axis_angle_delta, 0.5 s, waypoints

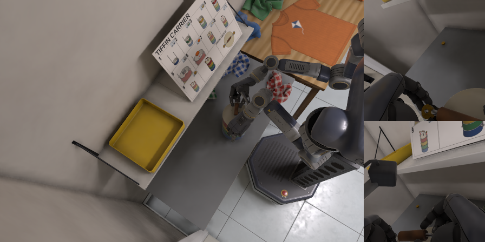R 403 106 301, -31 85 -44, 94 34 1, 8, tips 15 30 124, 15 64 125, 6 43 74, -10 40 66, -21 39 60. L 354 197 256, 0 0 -100, -33 -94 0, 19, tips 15 -30 125, 24 -64 126, 6 -64 125, -10 -40 66, -21 -40 59. Base. Camera 207 579 1484, 29 -21 -93, -82 -55 -13

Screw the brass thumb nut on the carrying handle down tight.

right position: 0.0 0.0 0.0; gripper: 0.7; thumb: 0.0 0.1 -0.1; index: 0.0 0.0 0.0; middle: 0.0 0.0 0.0; ring: 0.0 0.0 0.0; little: 0.0 0.0 -0.1
left position: 0.0 0.0 0.0; rotation: -0.13 0.12 -0.98 0.6; gripper: 0.0; thumb: 0.4 -3.1 -1.3; index: -0.2 1.8 -0.6; middle: -0.1 1.5 -0.7; ring: 0.0 0.0 -0.3; little: 0.0 0.0 -0.3
